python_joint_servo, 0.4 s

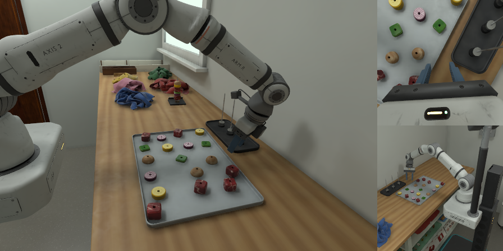R joints 9 57 66 18 71 42, 700 -36 56, -17 32 -93, 86 51 1, 46. Torso joints 543. Base. Camera 334 -575 412, 31 85 -42, 94 -33 4
arm.servo_j([0.157, 1.002, 1.153, 0.312, 1.234, 0.741])
arm.gripper.move(0.046)
torso.move(0.543)
base.move(0.000, 0.000, 0.000)

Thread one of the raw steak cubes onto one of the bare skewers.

arm.servo_j([0.134, 1.019, 1.099, 0.028, 1.400, 0.060])
